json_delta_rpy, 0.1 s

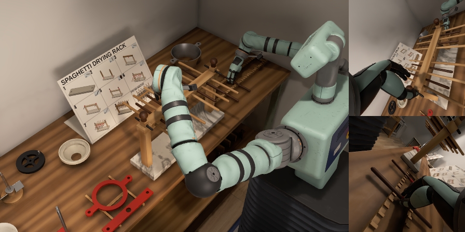R 539 -284 26, 0 10 -99, 3 99 10, 5, tips 13 32 105, 18 50 106, 4 50 106. L 440 331 386, 0 0 -100, -87 50 0, 35, tips 12 -16 105, 18 -63 105, 4 -63 105. Base. Camera -174 992 1250, 45 -53 -72, -76 -65 1

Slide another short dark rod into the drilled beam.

{"right": {"position": {"x": -0.2, "y": 0.1, "z": 0.5}, "grip": 0.00}}
